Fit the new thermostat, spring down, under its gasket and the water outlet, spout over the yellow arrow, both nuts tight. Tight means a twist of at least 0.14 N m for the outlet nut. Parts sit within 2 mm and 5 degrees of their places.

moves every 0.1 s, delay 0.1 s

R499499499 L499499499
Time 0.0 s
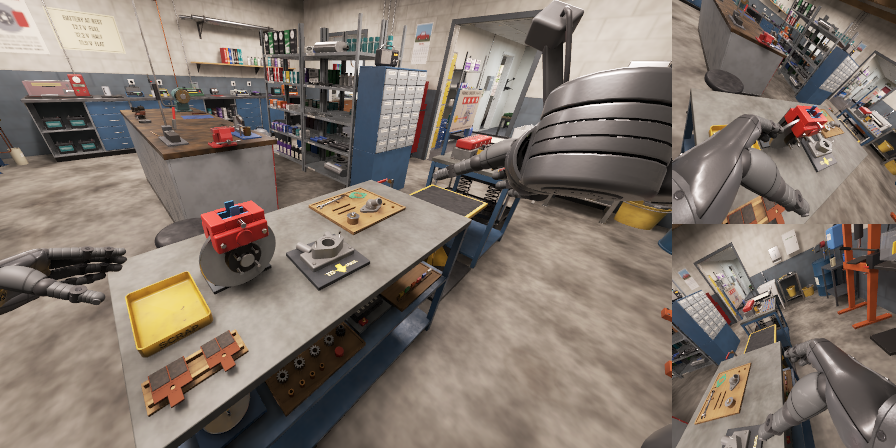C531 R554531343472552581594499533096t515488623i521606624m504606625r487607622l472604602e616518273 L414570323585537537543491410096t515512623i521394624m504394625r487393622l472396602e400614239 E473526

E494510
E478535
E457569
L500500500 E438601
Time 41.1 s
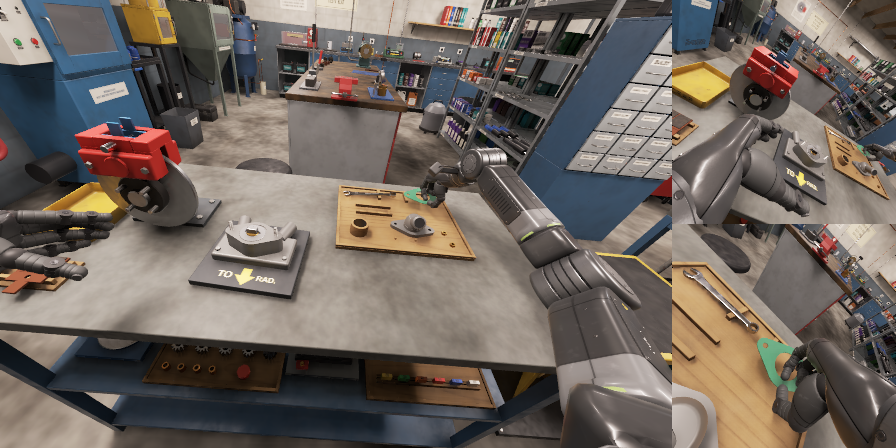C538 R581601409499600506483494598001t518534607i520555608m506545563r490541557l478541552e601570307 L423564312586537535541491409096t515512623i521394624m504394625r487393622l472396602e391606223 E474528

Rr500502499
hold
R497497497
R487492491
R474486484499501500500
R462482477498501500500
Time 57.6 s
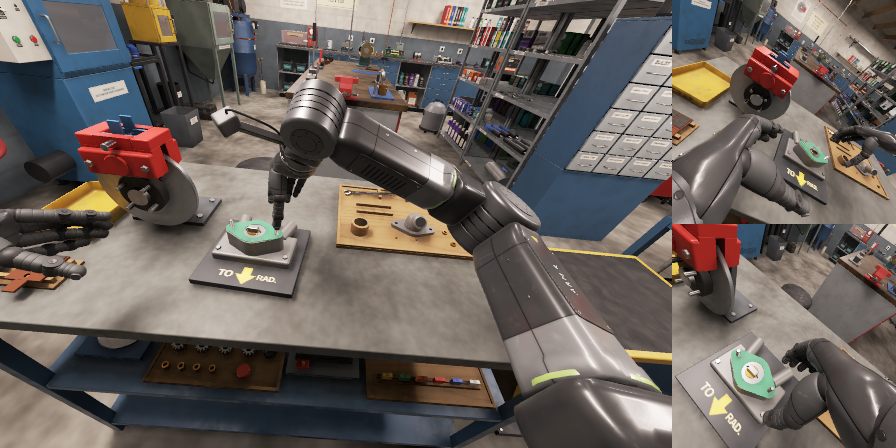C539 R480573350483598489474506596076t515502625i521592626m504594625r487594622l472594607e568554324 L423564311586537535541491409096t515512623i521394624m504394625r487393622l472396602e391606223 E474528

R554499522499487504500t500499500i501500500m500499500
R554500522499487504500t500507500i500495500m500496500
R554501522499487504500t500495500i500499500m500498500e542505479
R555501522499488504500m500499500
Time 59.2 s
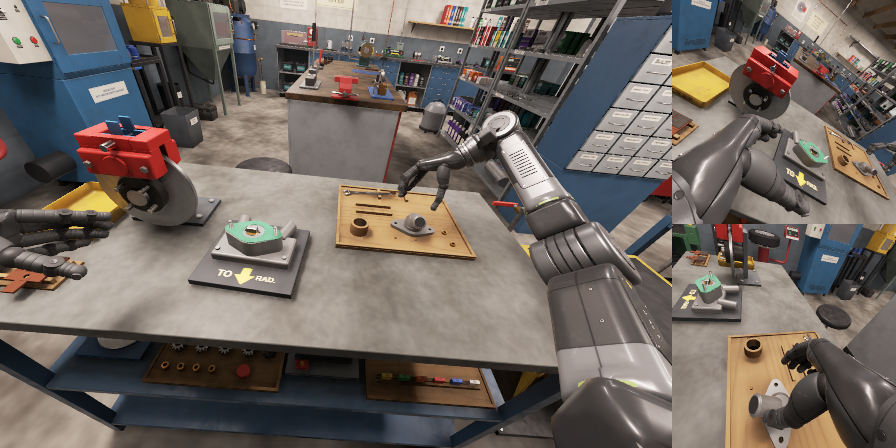C539 R562582382477592468419500559072t515503625i521590626m504590625r488591622l473589609e596560312 L423564311586537535541491409096t515512623i521394624m504394625r487393622l472396602e391606223 E474528

R506507501
hold
R499499499
hold
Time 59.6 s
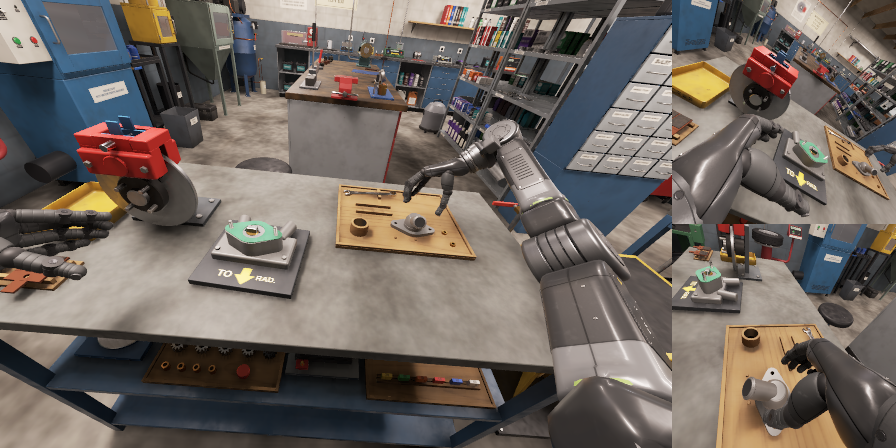C539 R566586384478592468418501558072t515503625i521590626m504590625r488591622l473589609e594560313 L423564311586537535541491409096t515512623i521394624m504394625r487393622l472396602e391606223 E474528

hold
hold
R499498498
R498498497
hold
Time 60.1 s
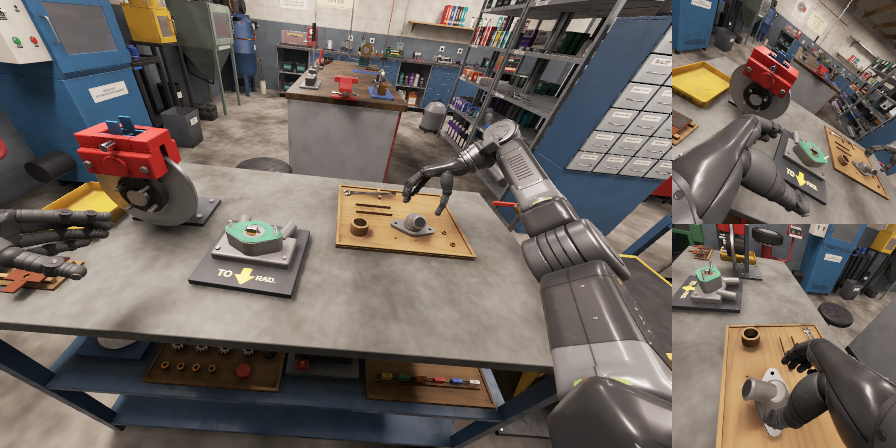C539 R565586384478592468418501558072t515503625i521590626m504590625r488591622l473589609e595560313 L423564311586537535541491409096t515512623i521394624m504394625r487393622l472396602e391606223 E474528

R499498498
hold
hold
R499508499
R498518499500500501500e503506498
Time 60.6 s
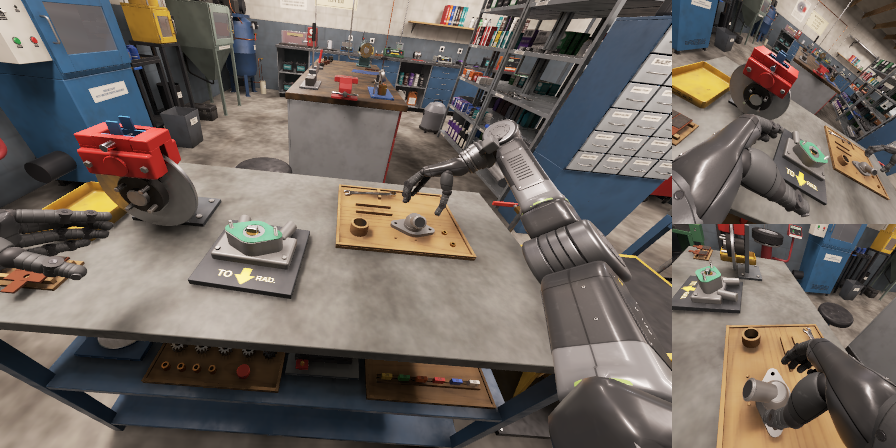C539 R565586384478592468418501558072t515503625i521590626m504590625r488591622l473589609e595561313 L423564311586537535541491409096t515512623i521394624m504394625r487393622l472396602e391606223 E474528

R498525498
R499524498
R499519498
R499513499
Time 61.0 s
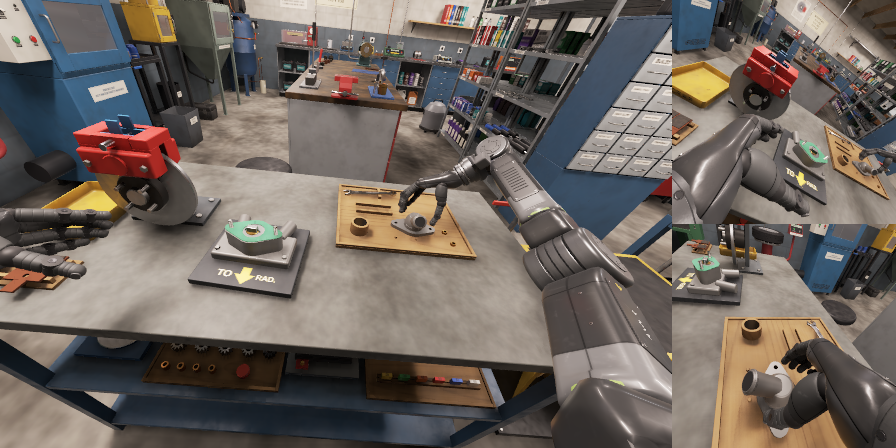C539 R565596383477592468418500558072t515503625i521590626m504590625r488591622l473589609e596564311 L423564311586537535541491409096t515512623i521394624m504394625r487393622l472396602e391606223 E474528

R499506499
hold
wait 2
Rt500504500i500495500m500494500r500494500l499496500
Rt500509500i500490500m500489500r500489500l499491500
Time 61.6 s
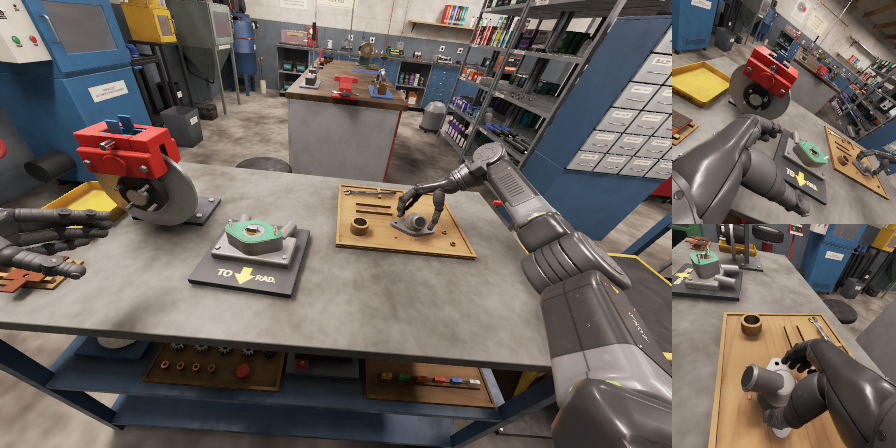C539 R565599383477592468418500558072t515503625i521590626m504590625r488591622l473589609e597565311 L423564311586537535541491409096t515512623i521394624m504394625r487393622l472396602e391606223 E474528

Rt500510500i500489500m500488500r500488500l499492500
Rt500510500i500489500m500488500r500488500l500495498
Rt500510500i500495500m500495500r500495500
R500499498t500508500i500494500m500500499r500495500l500497500
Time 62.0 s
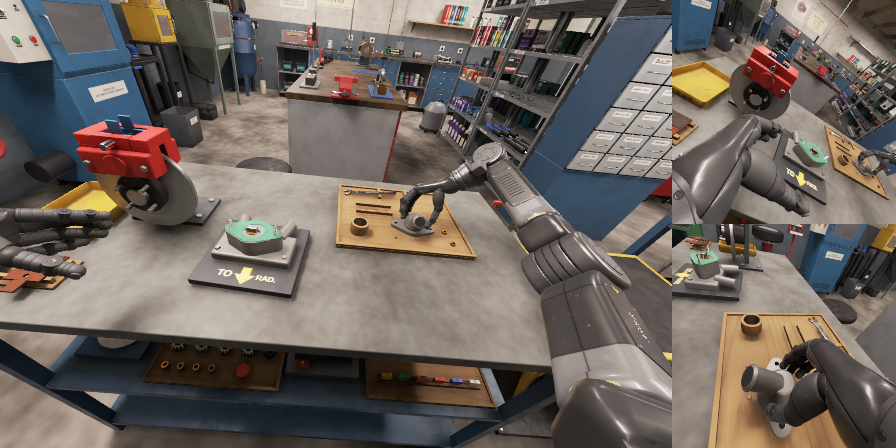C539 R565599383477592468418500558050t515513625i521578626m504578626r488578622l473579610e597565311 L423564311586537535541491409096t515512623i521394624m504394625r487393622l472396602e391606223 E474528

Rt500502499i500498499m500499499r500496500l500495500
Rt500510498i500493499m500495499r500496500
Rt501518497i500489498m500492499
Rt501519496
